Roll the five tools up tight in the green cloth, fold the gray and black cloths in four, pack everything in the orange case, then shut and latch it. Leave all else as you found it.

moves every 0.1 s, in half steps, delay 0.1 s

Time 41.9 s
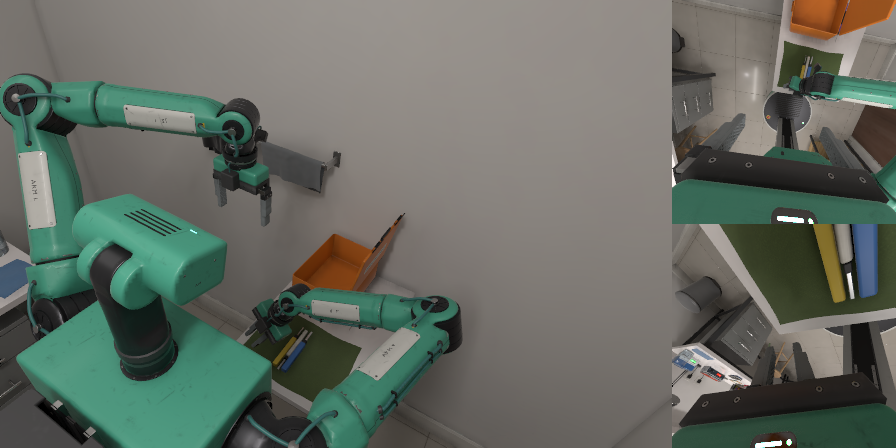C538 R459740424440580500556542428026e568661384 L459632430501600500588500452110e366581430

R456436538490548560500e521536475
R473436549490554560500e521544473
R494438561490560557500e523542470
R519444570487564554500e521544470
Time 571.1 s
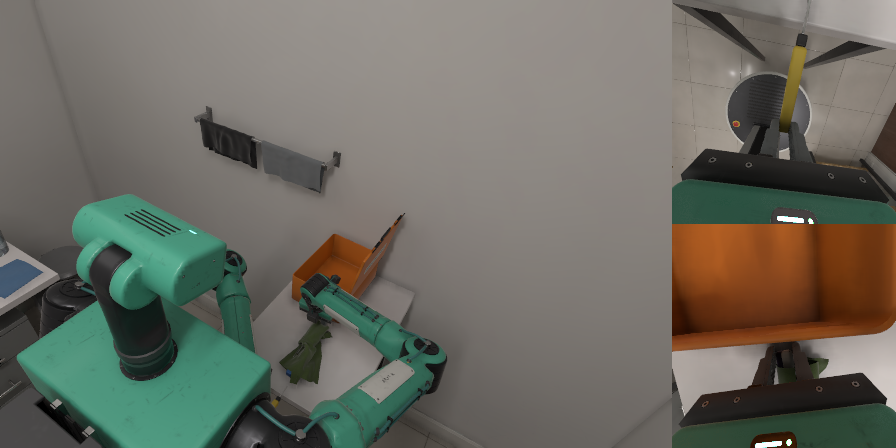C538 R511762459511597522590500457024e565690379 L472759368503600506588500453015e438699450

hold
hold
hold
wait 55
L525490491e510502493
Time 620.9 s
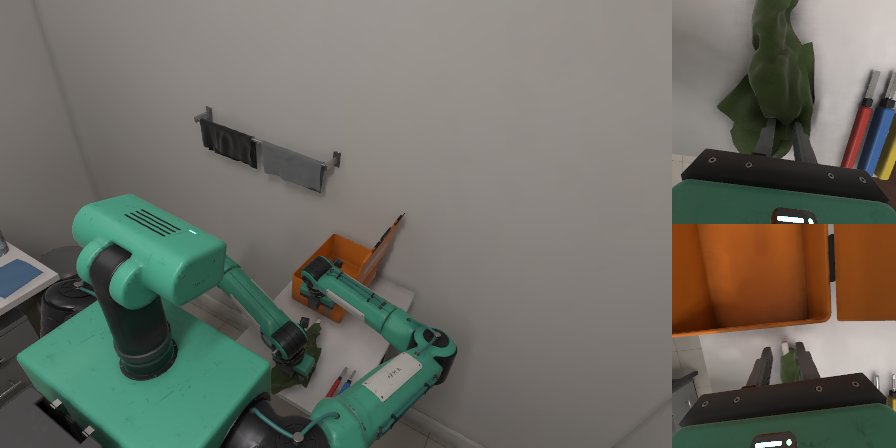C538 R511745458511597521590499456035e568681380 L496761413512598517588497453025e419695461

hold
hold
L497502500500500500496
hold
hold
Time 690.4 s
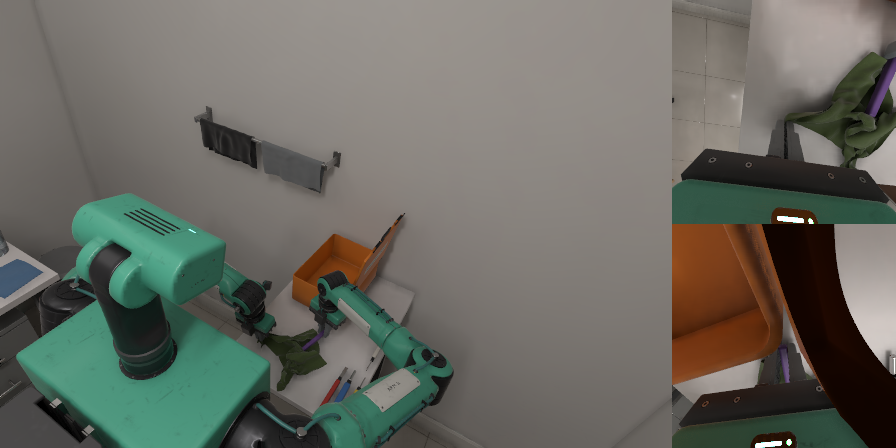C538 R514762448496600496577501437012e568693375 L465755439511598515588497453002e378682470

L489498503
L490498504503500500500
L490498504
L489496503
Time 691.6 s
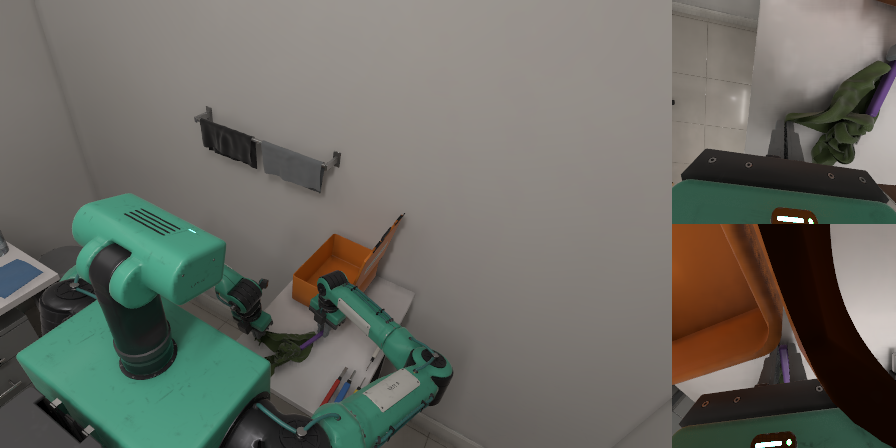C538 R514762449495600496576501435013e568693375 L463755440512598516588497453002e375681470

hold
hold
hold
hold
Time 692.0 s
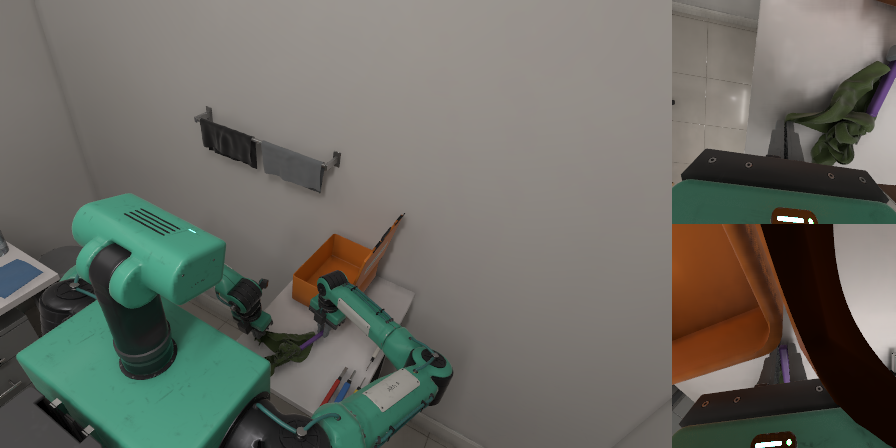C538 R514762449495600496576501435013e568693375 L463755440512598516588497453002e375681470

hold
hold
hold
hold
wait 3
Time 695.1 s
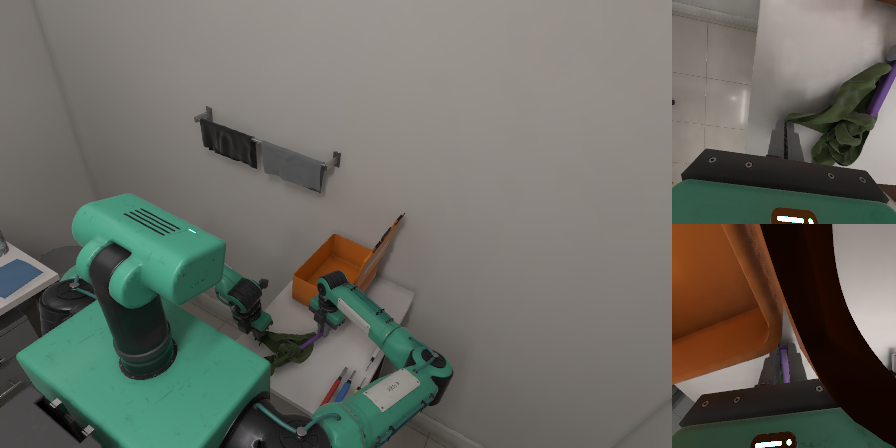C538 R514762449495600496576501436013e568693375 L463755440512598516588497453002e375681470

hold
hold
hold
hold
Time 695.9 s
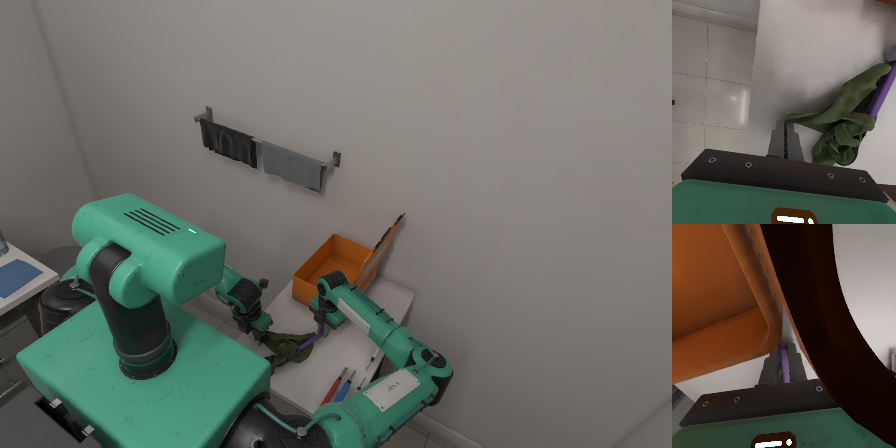C538 R514762449495600496576501435013e568693375 L463755440512598516588497453002e375681470

hold
hold
hold
hold
hold
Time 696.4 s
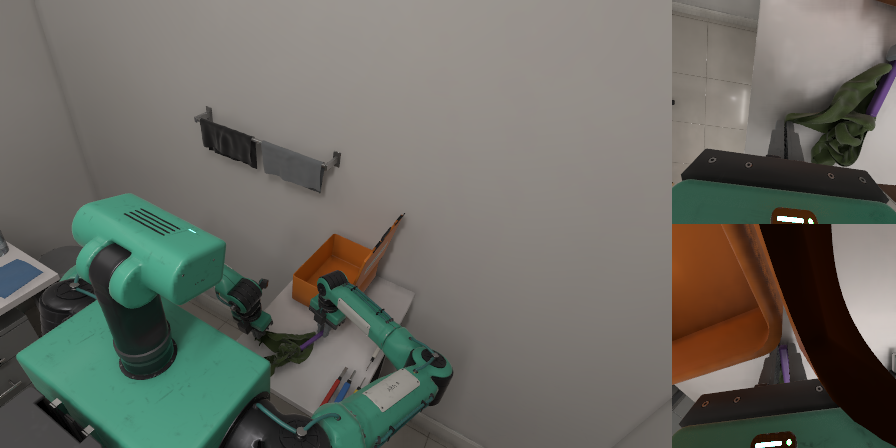C538 R514762449495600496576501435013e568693375 L463755440512598516588497453002e375681470

hold
hold
hold
hold
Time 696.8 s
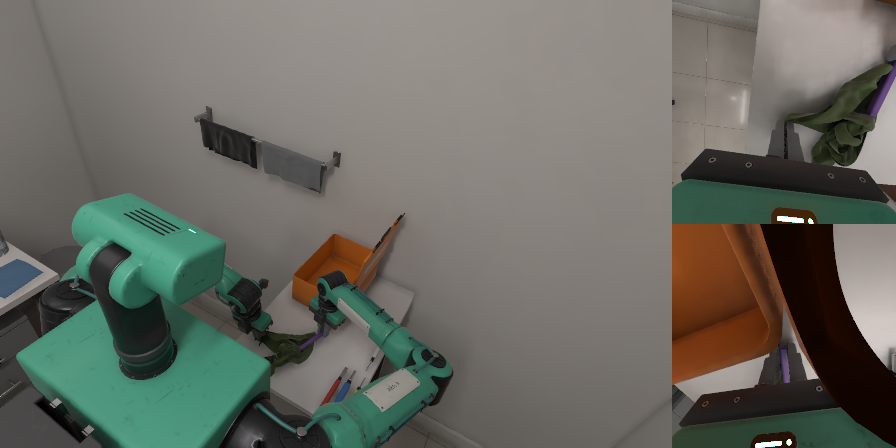C538 R514762449495600496576501436013e568693375 L463755440512598516588497453002e375681470

hold
hold
hold
hold
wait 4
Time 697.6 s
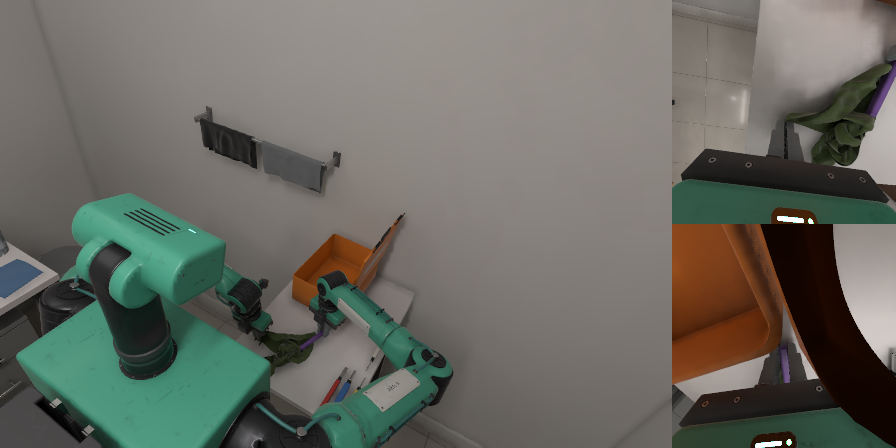C538 R514762449495600496576501436013e568693375 L463755440512598516588497453002e375681470

hold
hold
hold
R506496500506498494500 L508498480503498503500
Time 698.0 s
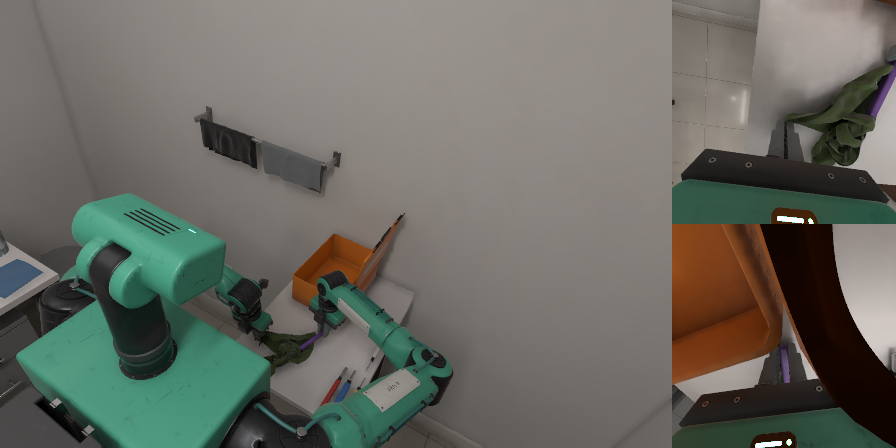C538 R514762449495600496576501436013e568693375 L463755440512598516588497453002e375681470

R508496500510496490500 L516498460
R507496498505496491500 L517498439
R504498498 L513498426
R501498501 L508498422
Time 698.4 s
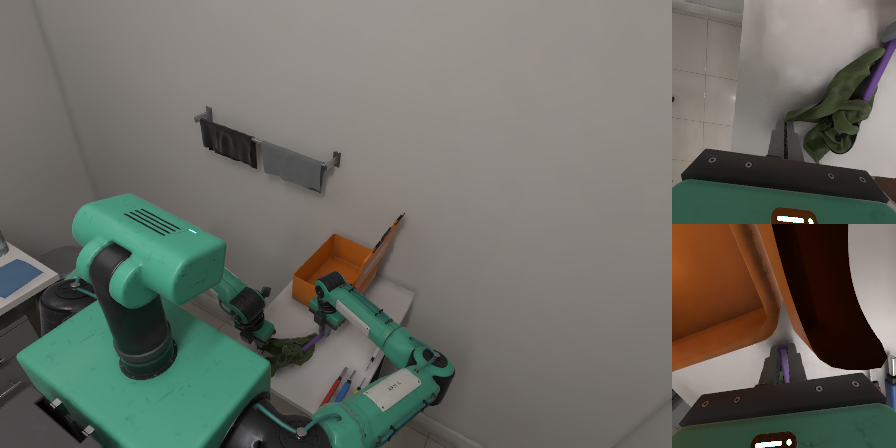C538 R515761449500600500577500436012e568692374 L466755431511598517588498453002e382684470

L511498425
R500498500 L517500436
R503498500 L521504449
L523504456
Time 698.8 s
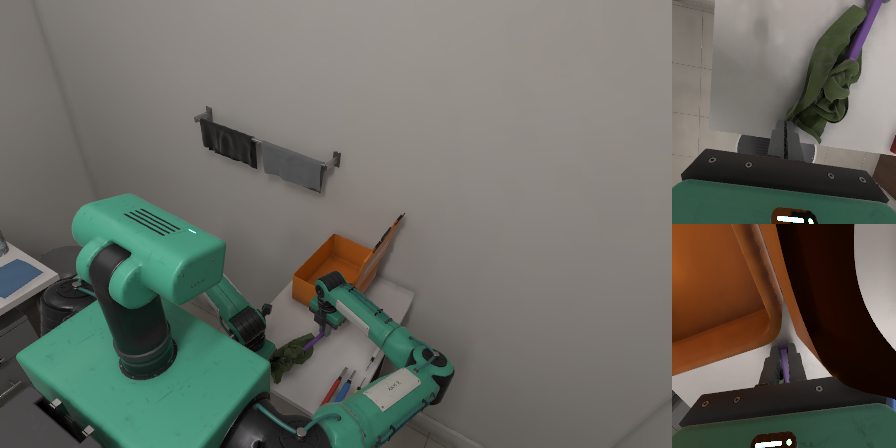C538 R515762449500600499577499437012e568692375 L470755416511598517588498453002e395690468

R501498501 L523504456
L523504456
L520502459
L512500473
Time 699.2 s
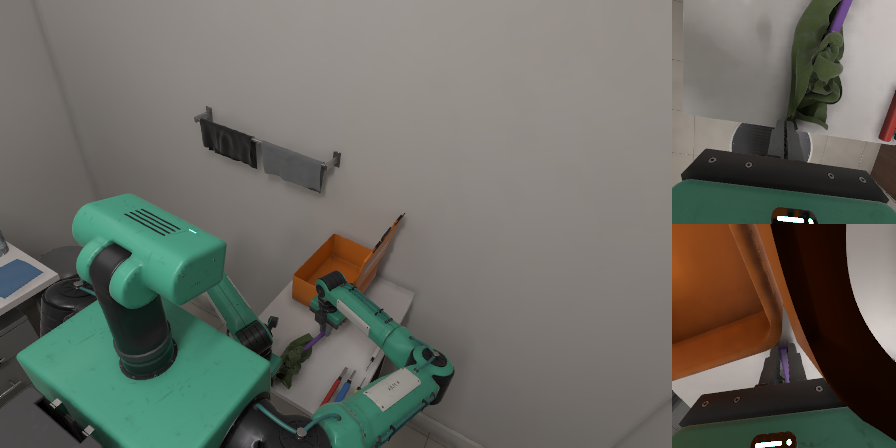C538 R515762449500600499577500437012e568692375 L475756407511598517588498453002e406694465

R501498501 L503500489
hold
hold
hold
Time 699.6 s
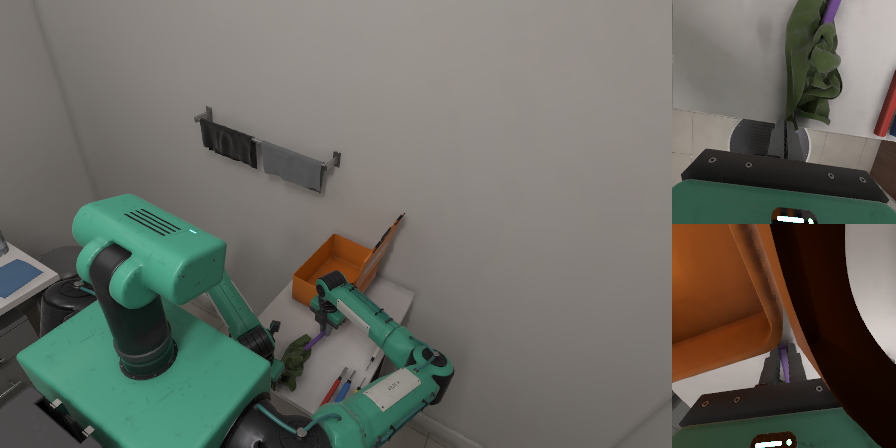C538 R516762450500600499578500437012e568692375 L477757405511598517588498453002e410695464

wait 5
L493500493
L490500490
L488498489
L488498489
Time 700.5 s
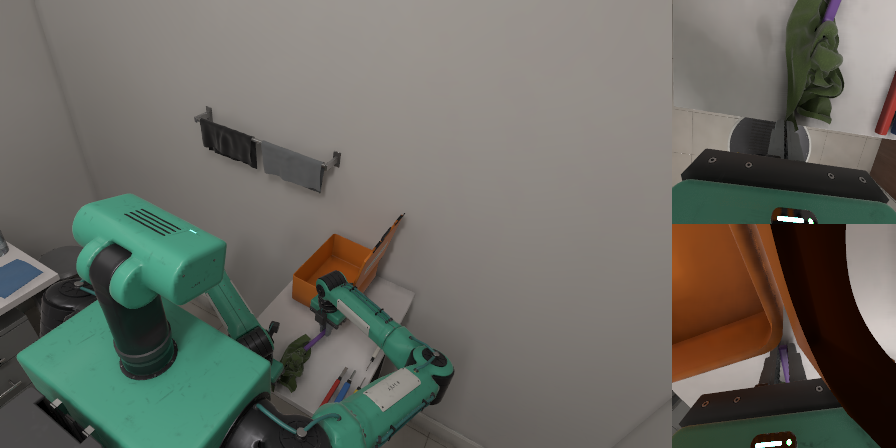C538 R516762450500600499578500437012e568692375 L476757404511598517588498453002e410696464

L490500487
L488500486
L486500486
L486500486499500501500
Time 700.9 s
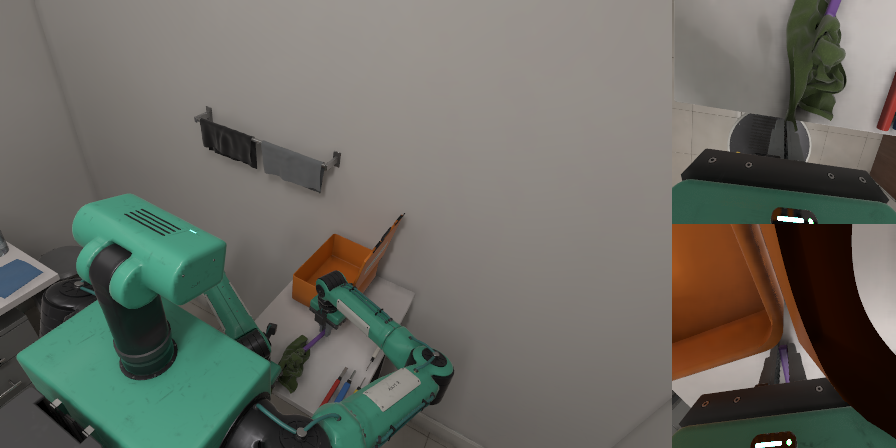C538 R515762449500600499578500437012e568692375 L475757402512598518589498453002e410696463

L487498485
L485498483
L485500483
L484500482
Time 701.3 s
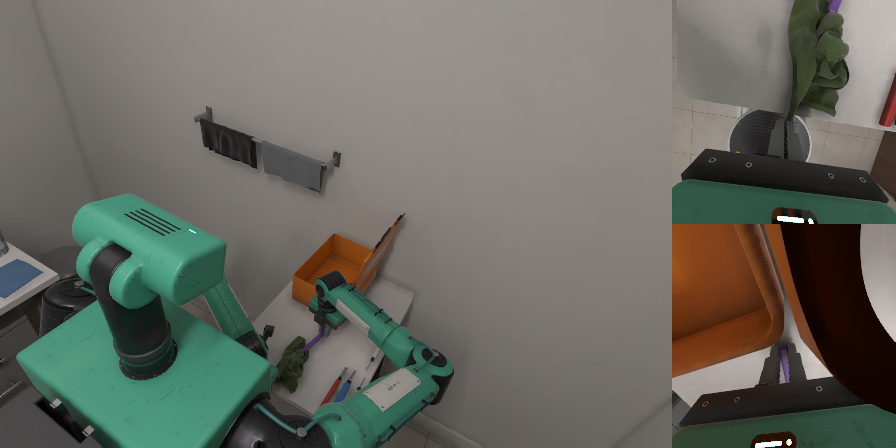C538 R515762449499600498578500437012e568692375 L473757401512598519589498454002e411697463

L484498482
L484498482
L483500481
L483500478
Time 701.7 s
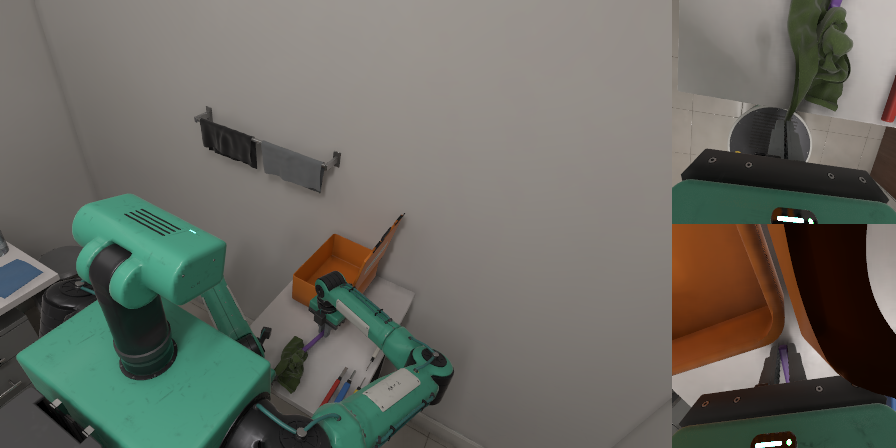C538 R514762449499600498578500437012e568692375 L472757399512597519589498454002e411698463

L481500476
L480500478
L478500476
L483500481
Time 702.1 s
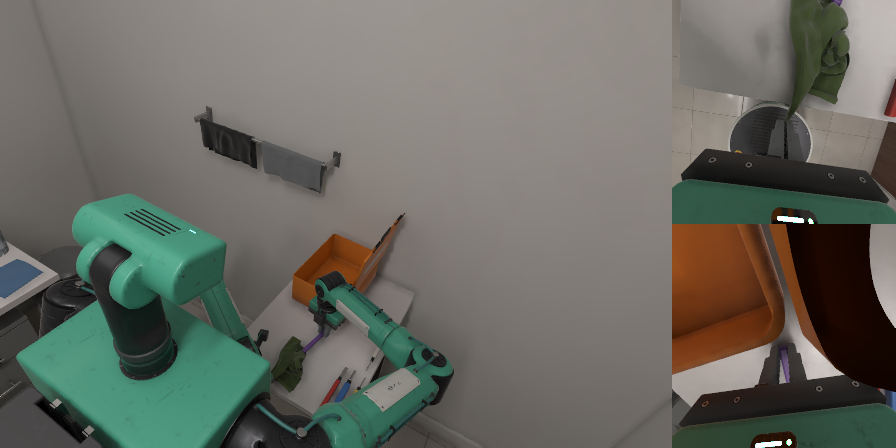C538 R515762449499600498578500437012e568692375 L470757397512597519589498454002e411699462

L484500479
L483500478
L481500479
L480500478
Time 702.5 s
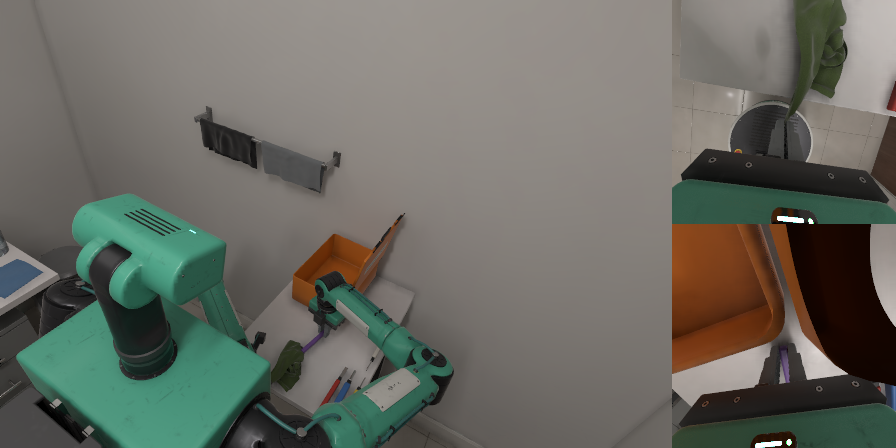C538 R514762448499600498578500437012e568693375 L469757395513597519589498454002e412700462

L480500478
L481498479
R509496505 L483498481
L481500479
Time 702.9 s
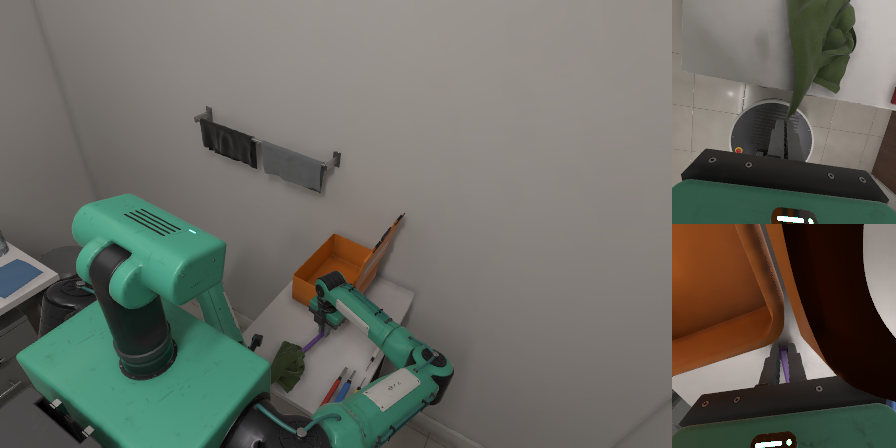C538 R514762449499600498578500437012e568692375 L467757393512597519589498454002e412701461

L481500479
L481500479
L481500479
L480500478
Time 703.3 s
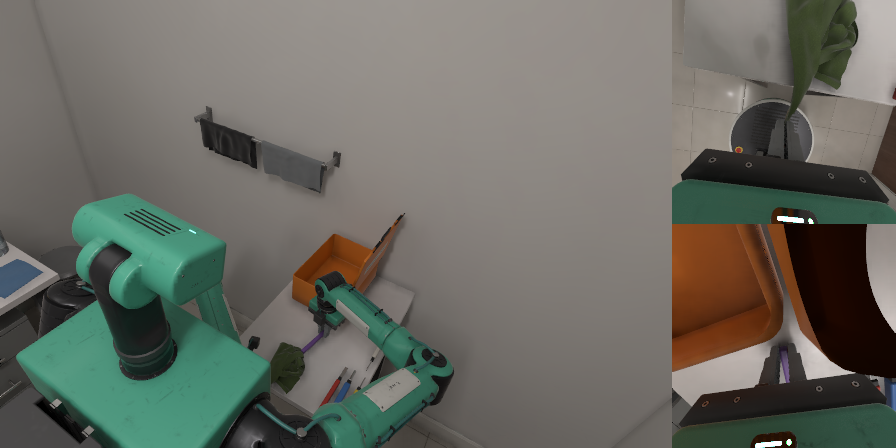C538 R514762448499600498578500437012e568692375 L466757392513597519589498454002e413702460

L481498479
L483498481496500502500
L483500481
L481500479
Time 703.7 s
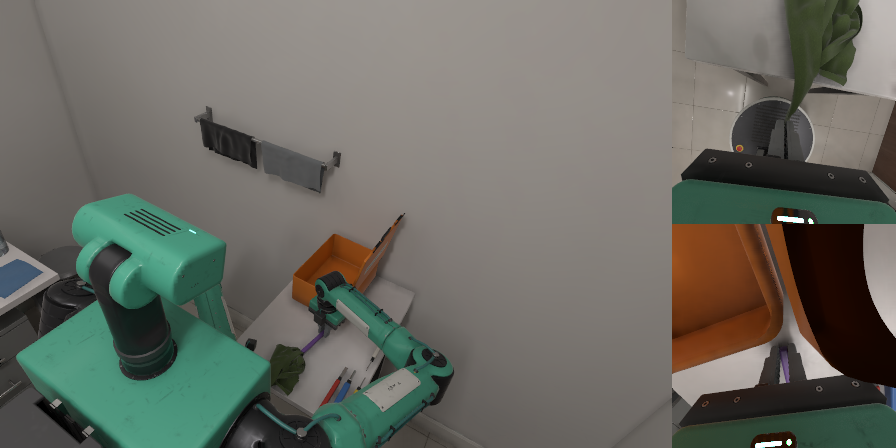C538 R514762448499600498578500437012e568692375 L464757390513597519589497454002e413703460

L487498485
L491498489
L491500492
L491500492
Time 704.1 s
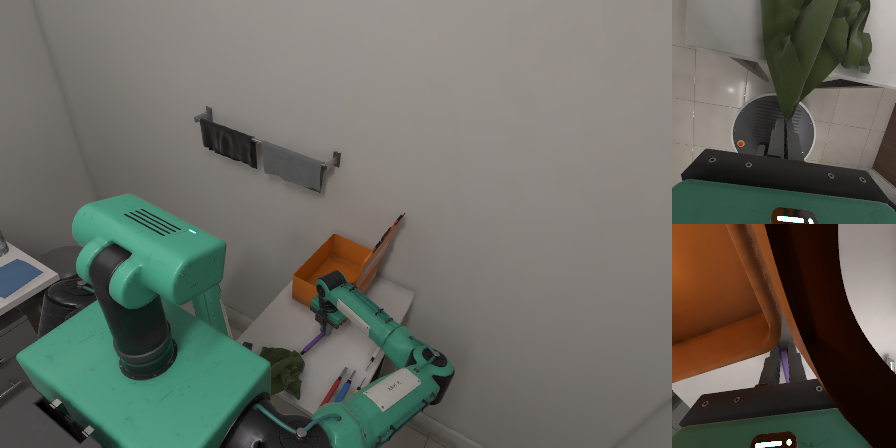C538 R516762450500600500577500437012e568692375 L461757386512598517589497454002e414705459

L491500492
L494498494
L498498496
hold
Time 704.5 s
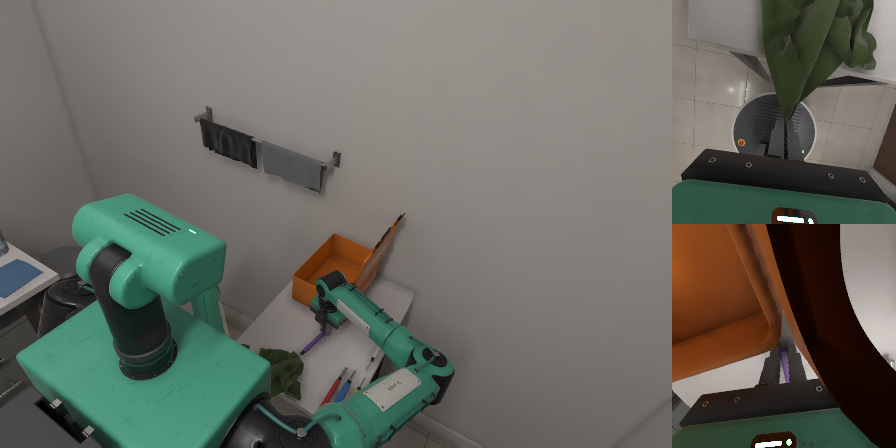C538 R516761450500600500577500437012e568692375 L460757385512598517589497454002e414705458

L499500499
hold
hold
hold
L499500499
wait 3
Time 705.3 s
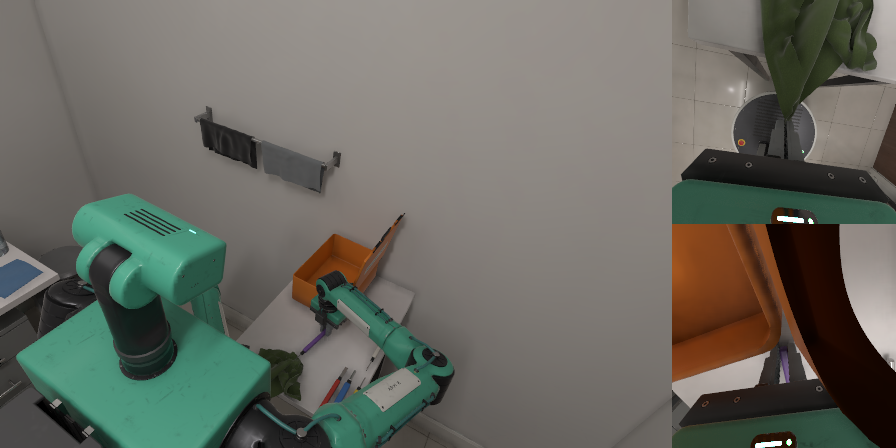C538 R516762450500600500577500437012e568692375 L460757385512598517589498454002e414706458

R500498500
R504496501501502501500
R507494501501504501500
R507494501500506500500
R507496501
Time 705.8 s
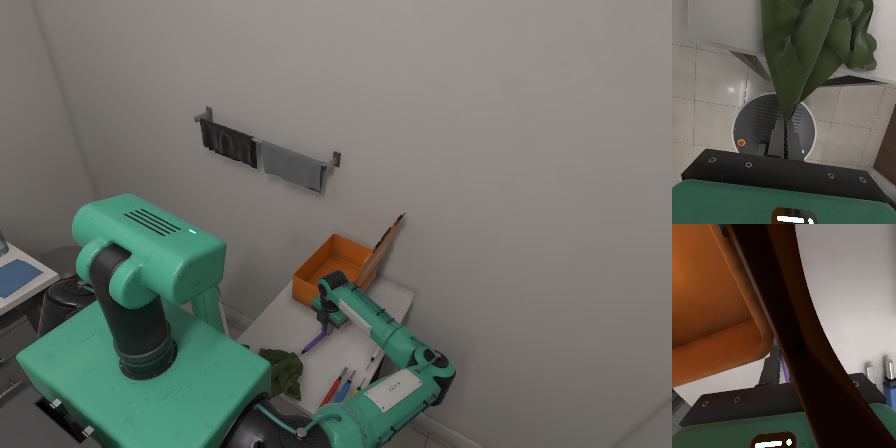C538 R517761450500600500576500435012e569692374 L460757385512598517589498454002e414706458

R506496503501504499500
R507496498501504499500
R508496494500506500500
R507496493500506500500
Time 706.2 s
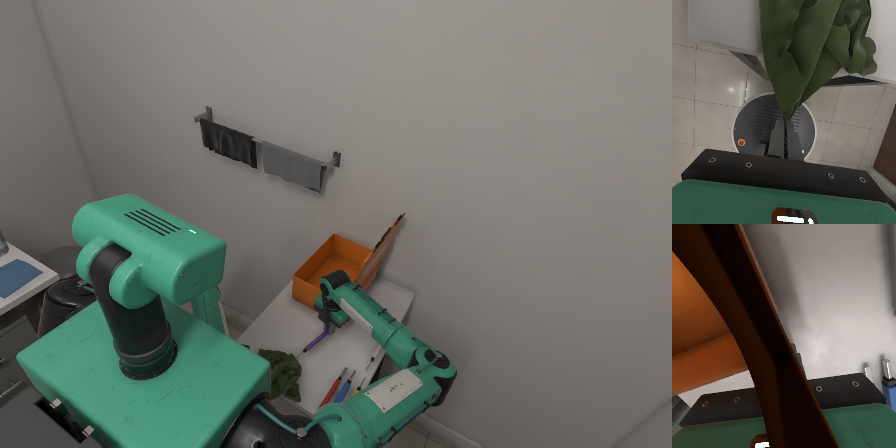C538 R519761450500600500574500433012e569692374 L460757385512598517589497454002e414706458

R507496490500506500500
R508496491500508500500
R508498491500508500500
R505498491500506500500
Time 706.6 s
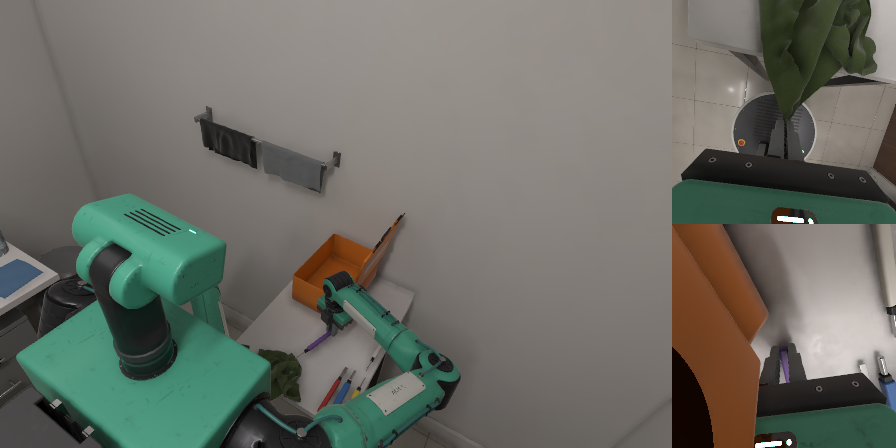C538 R521760449500600500570500429012e571692372 L460757385512598517589498454002e414706458

R505496491500506500500
R508496491500506500500
R508496491500506500500
R508496491500506500500
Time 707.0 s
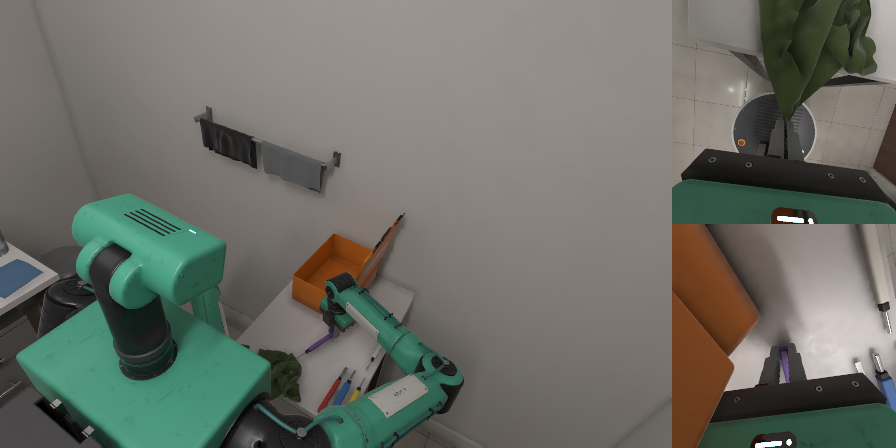C538 R523760447500600500567500425012e572692370 L460757385512598517589498454002e414706458

R505498491500506500500
R505498491500506500500
R507496490500508500500
R508496491500508500500
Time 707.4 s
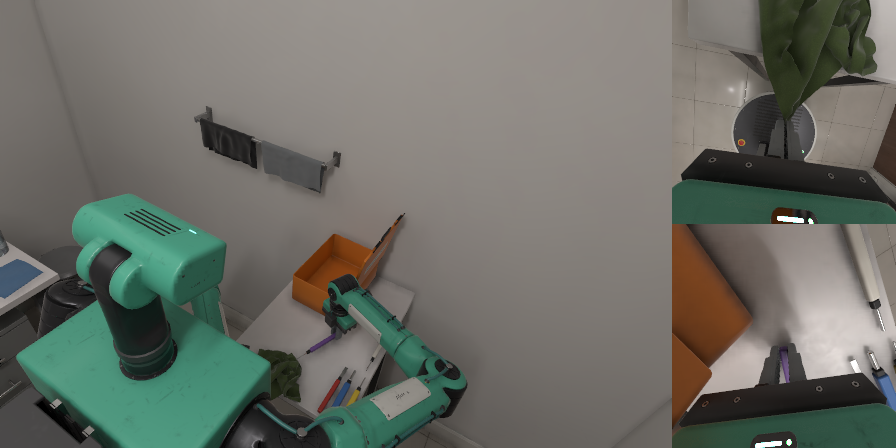C538 R524760446500600500563500422012e573692368 L460757385512598517589498454002e414706458

R508498491500506500500
R505498491500506500500
R505498491500506500500e506496494
R507496490500506500500e506496494
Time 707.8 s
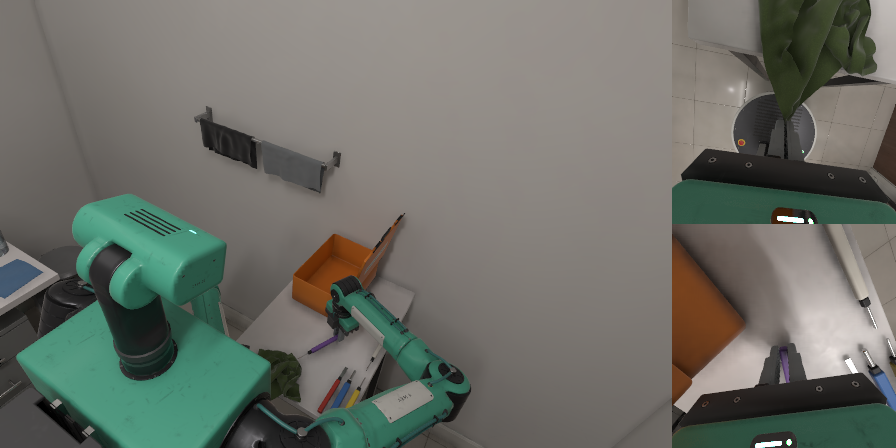C538 R526759444500600500559500419012e575692366 L460757385512598517589498454002e414706458

R508496491500506500500e506496494
R508496491500506500500
R507496493500508500500
R504498493
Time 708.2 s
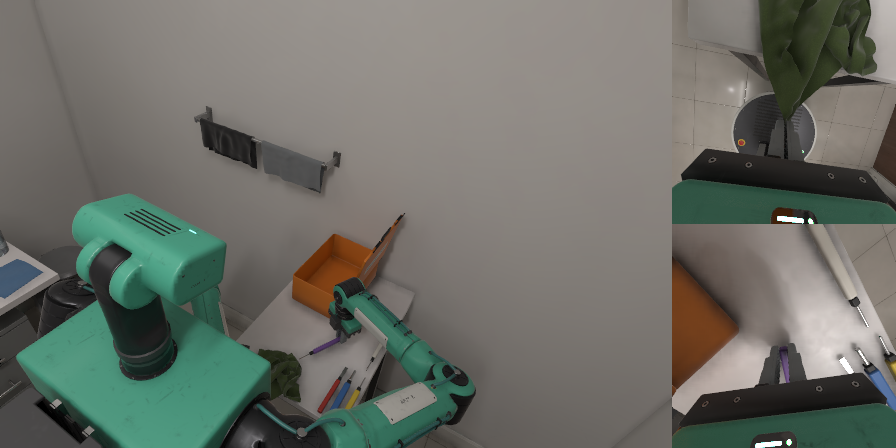C538 R528759442500600500555500416012e577691364 L460757385512598517589498454002e414706458

R501498496
hold
hold
hold
R511498491500506500500 L507488518499502501500
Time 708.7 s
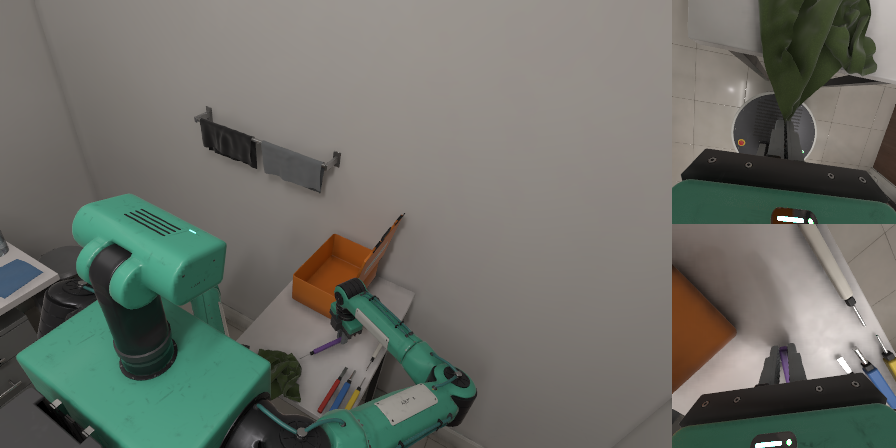C538 R529759442500600500553500415012e577691363 L460757385512598517589498454002e414706458

R524496484500512500500 L516476538
R528496480500514500500 L521472545497500503500
R525496480500514500500 L522474546497500503500
R526496481500514500500 L522474546497500503500
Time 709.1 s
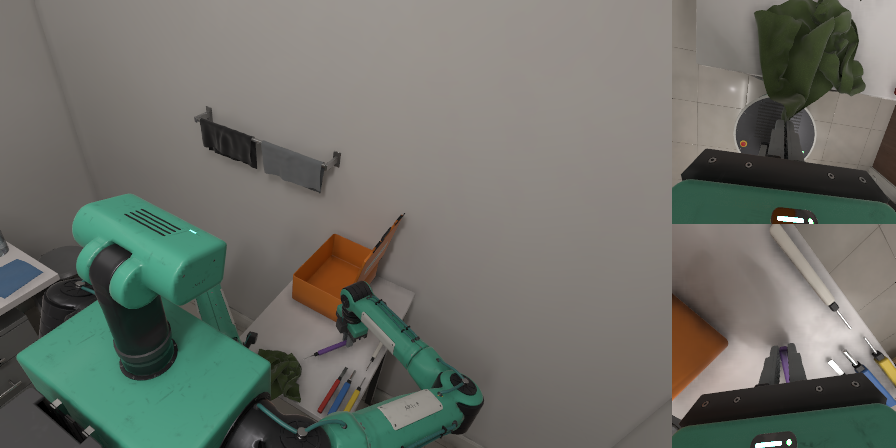C538 R534759439500600500546500411012e579691360 L464753393510598515588498453002e411699462

R526496481500514500500 L521474545497500503500
R528496480500514500500 L519472543497500503500
R527496484500512500500 L519470543497500503500
R528498502501504499500 L518458542
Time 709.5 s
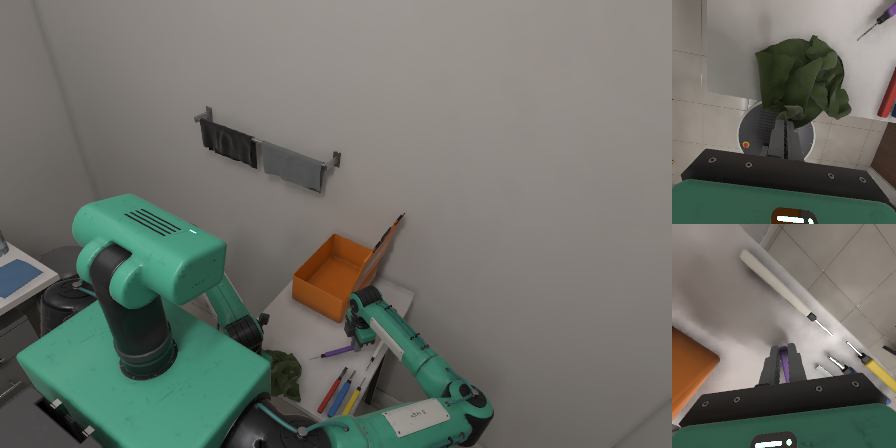C538 R540758435500600500536500407012e583691354 L469747403507599513588499453002e406691466

R529498522503496497500 L516444538501500499500
R528498532504492496500e496490516 L515438536504500498500
R526498533506490497500 L515438534
R526498531506490497500 L515438534
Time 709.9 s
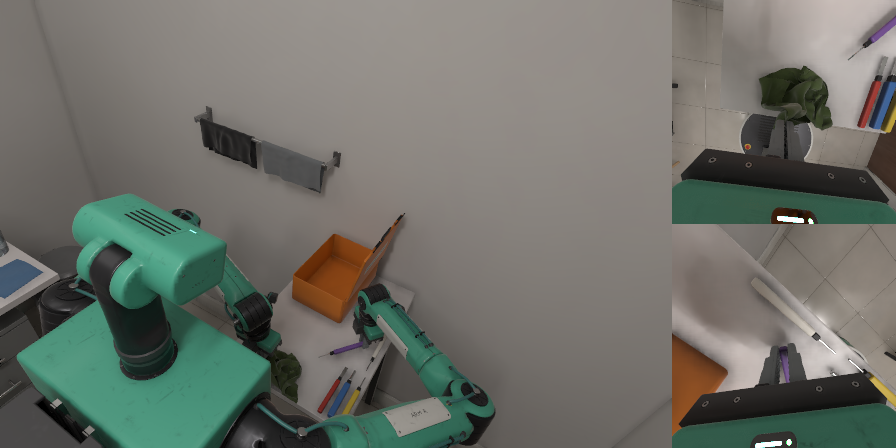C538 R547758440502600503539502408012e583689354 L472735412508599514588500453002e404682469

R528498529506490497500 L515438534501500499500
R528498529506492497500 L514438535503500497500
R526498531504490496500 L514438535504500498500
R519500524506486494500 L512432525504500498500
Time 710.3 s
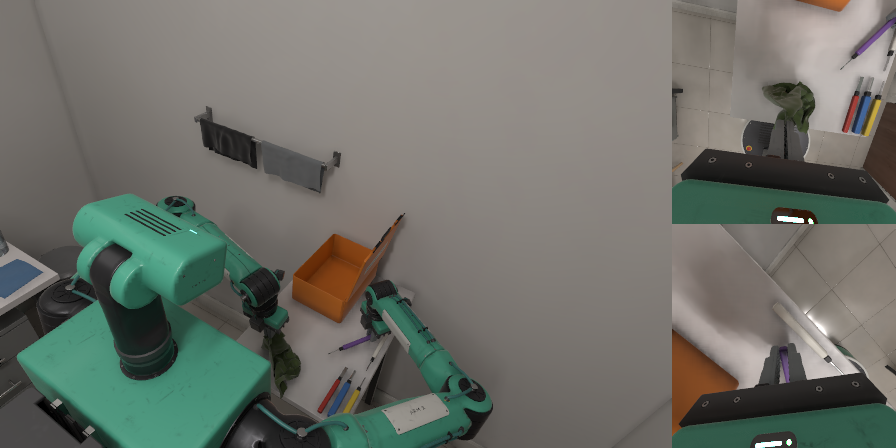C538 R553759446503600506545504411012e582689356 L476721420509599515588499453002e402672471

R510502518506480494500 L509428517506500497500
R509502514506478494500 L506426514507500496500
R509500514503478494500 L506426514507500498500
R509502514503478494500 L506428514507500498500e501432499
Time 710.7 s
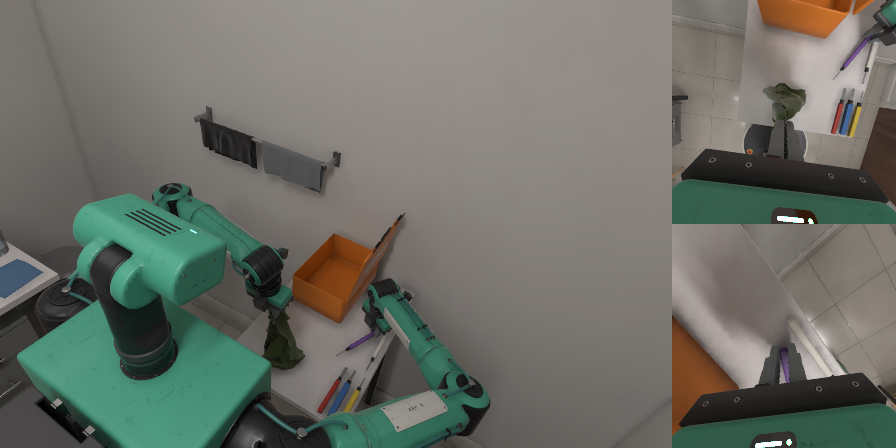C538 R556759451506599511559505419012e581689358 L478705424511598519588500453002e402662472

R507502515504478496500 L506428514506500497500e496424496
R507502513506478494500 L506426514506500497500e493440496
R507504513505478491500 L507426513506500497500
R506504508504480493500e497494509 L506430511507500496500e496450493
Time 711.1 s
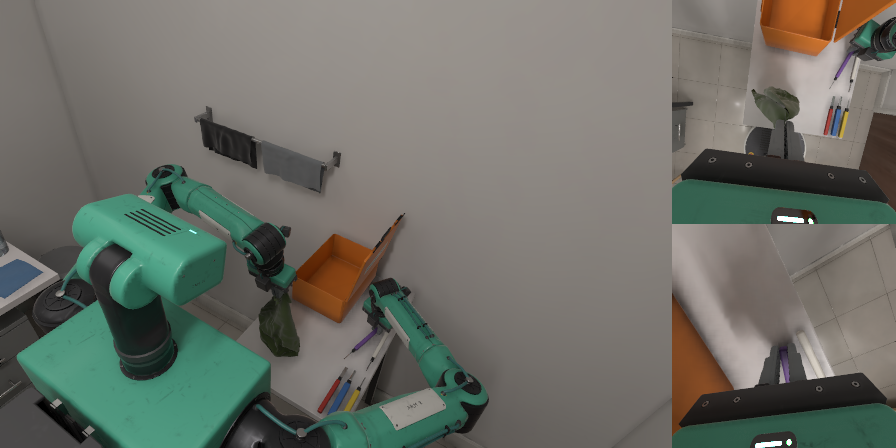C538 R558760454507599514572505430012e581688359 L480689427513596523588500453002e401648472

R503504503503484494500 L504436510507500496500e488432489
R501502501501484496500 L503438508506500497500e487438488
R500502500501484496500 L503438508506500497500e491456489
R501504501503484494500 L504438510506500497500
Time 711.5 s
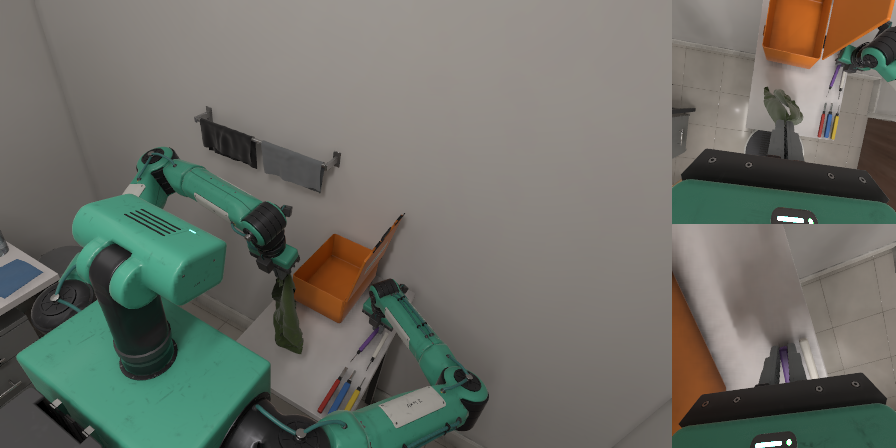C538 R559761455508598516580503441012e581687360 L481675429515595528588500452002e400634469

R501504501503484494500 L504436510506500497500e491452486
R500504500501486496500 L503438508507498496500e485440481
R500502500501486496500 L502440507507498496500e488452483
L502462504e494478492
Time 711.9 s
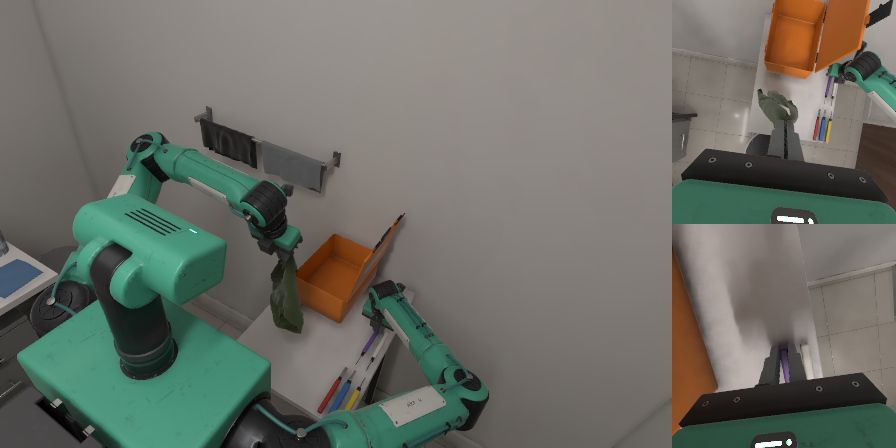C538 R559762456509598517587500450012e581687360 L482661432517593532588500453002e397623466

hold
hold
hold
hold
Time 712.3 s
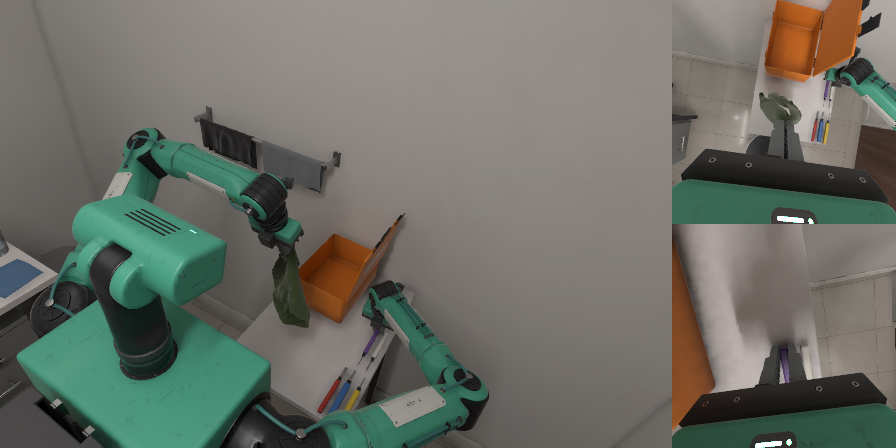C538 R559762456509598517588500452012e581687360 L482658432518593533588500453002e397620465

hold
hold
hold
hold
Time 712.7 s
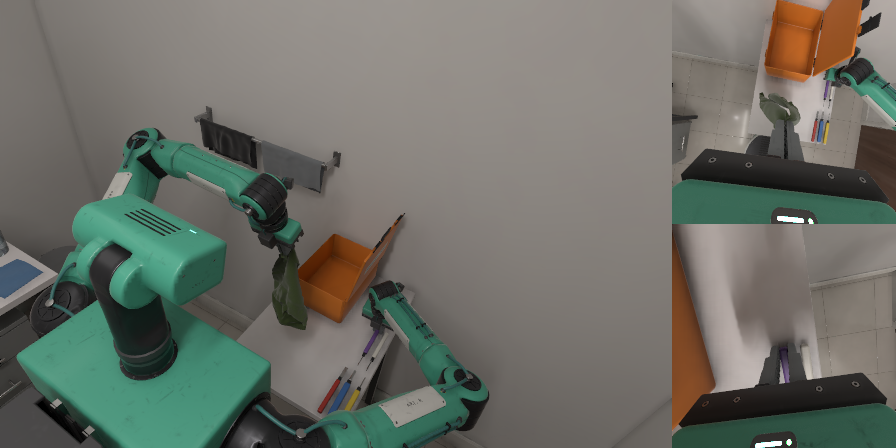C538 R559762456510598518588500452012e581687359 L482658432518593533588500453002e397620465

R499500499501498499500
hold
hold
hold
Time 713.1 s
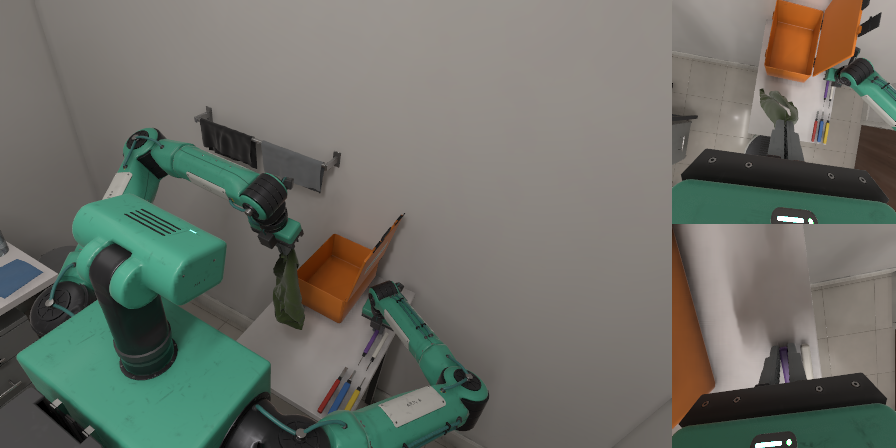C538 R559762456510598518588500453012e581687359 L482658432518593533588500453002e397620465

hold
hold
hold
hold
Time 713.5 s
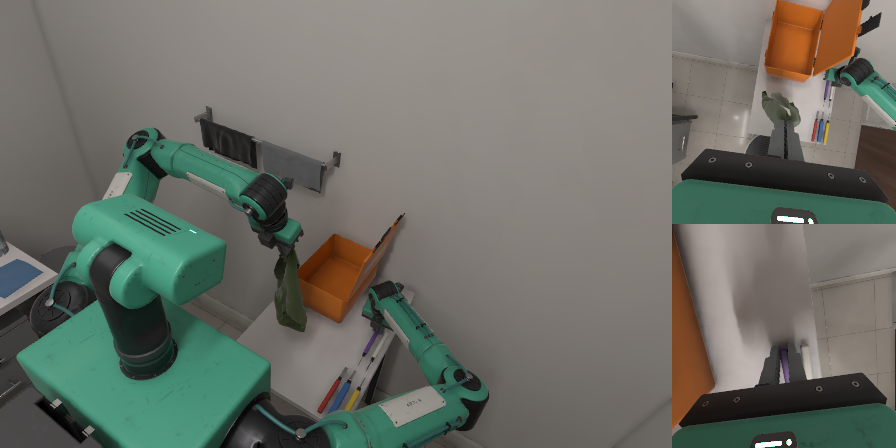C538 R559762456510598518588500453012e581687359 L482658432518593533588500453002e397620465

hold
hold
hold
hold
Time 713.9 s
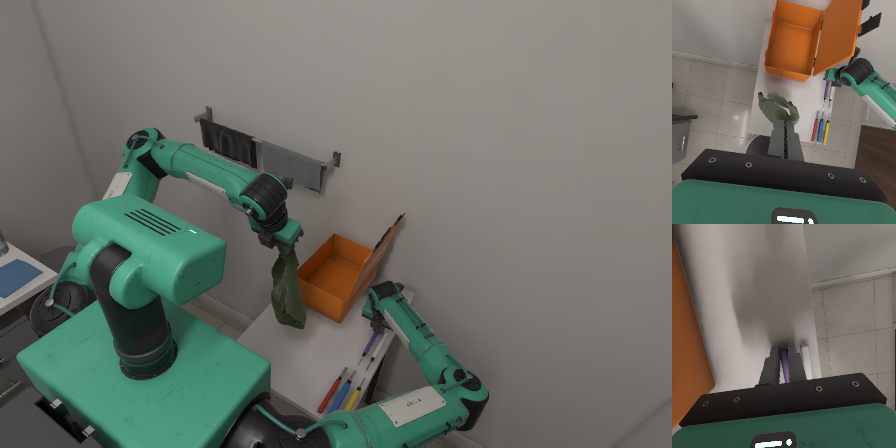C538 R559762456510598518588500453012e581687359 L482658432518593533588500453002e397620465

hold
hold
hold
hold
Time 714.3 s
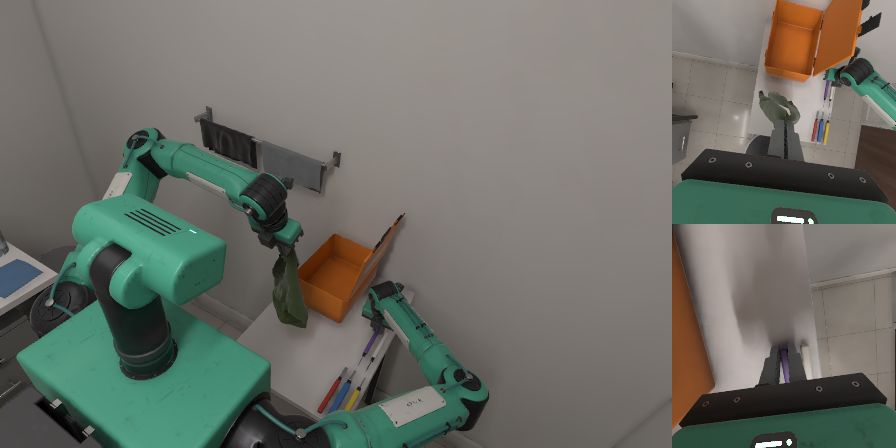C538 R559762456510598518588500453012e581687359 L482658432518593533588500453002e397620465

hold
hold
hold
hold
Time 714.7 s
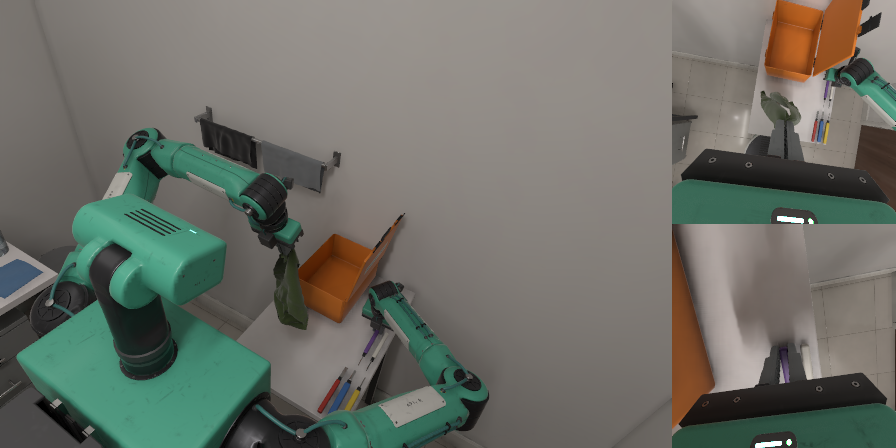C538 R559762456510598518588500453012e581687359 L482658432518593533588500453002e397620465

hold
hold
hold
hold
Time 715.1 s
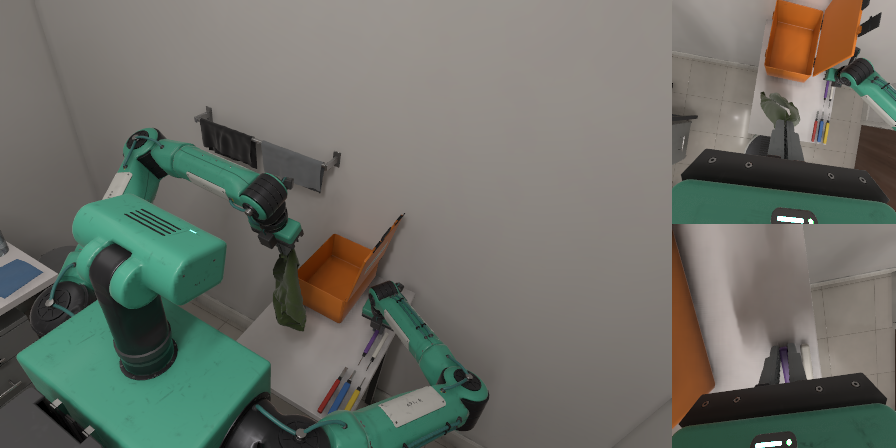C538 R559762456510598518588500453012e581687359 L482658432518593533588500453002e397620465

hold
hold
hold
hold
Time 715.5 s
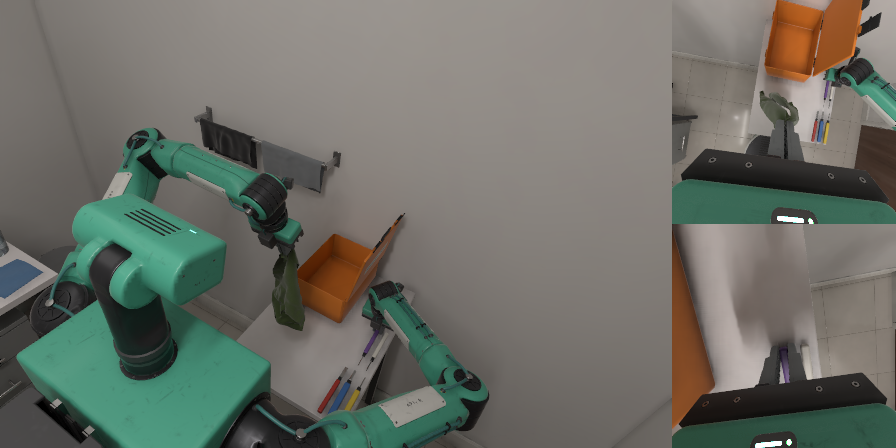C538 R559762456510598518588500453012e581687359 L482658432518593533588500453002e397620465

hold
hold
hold
hold
